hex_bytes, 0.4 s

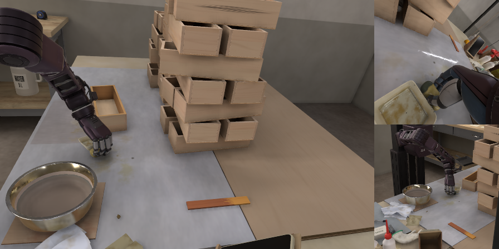R -219 494 656, -6 100 4, 89 7 -46, 17, tips 14 24 105, 17 54 106, 3 53 106, -10 47 102, -24 48 92. Camera 512, 5 50 87, 99 -10 0

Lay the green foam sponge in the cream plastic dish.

80080071C800800800FAA800800800800800800800800800800800800800800800
